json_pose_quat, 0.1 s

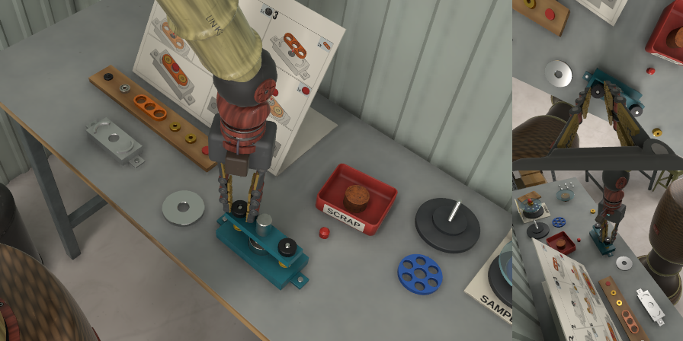R 489 75 89, 0 0 -100, 73 -68 0, 27. Camera 176 -401 867, 37 52 -77, 84 -54 4
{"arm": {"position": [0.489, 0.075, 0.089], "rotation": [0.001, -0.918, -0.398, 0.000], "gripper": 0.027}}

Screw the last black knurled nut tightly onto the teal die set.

{"arm": {"position": [0.490, 0.076, 0.088], "rotation": [0.001, -0.972, -0.236, 0.000], "gripper": 0.042}}
